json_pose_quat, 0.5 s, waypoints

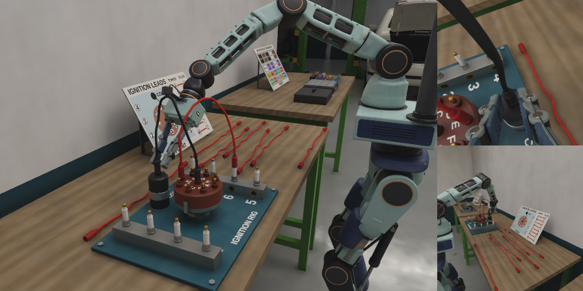R 552 533 964, 9 71 -70, 99 -12 0, 23. Base. Camera 53 1239 1328, 39 -85 -36, -91 -42 0
{"arm": {"position": [0.552, 0.533, 0.964], "rotation": [0.255, -0.690, -0.613, -0.289], "gripper": 0.023}, "base": [0.000, 0.000, 0.000]}

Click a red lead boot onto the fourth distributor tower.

{"arm": {"position": [0.551, 0.527, 0.969], "rotation": [0.254, -0.691, -0.613, -0.288], "gripper": 0.024}}
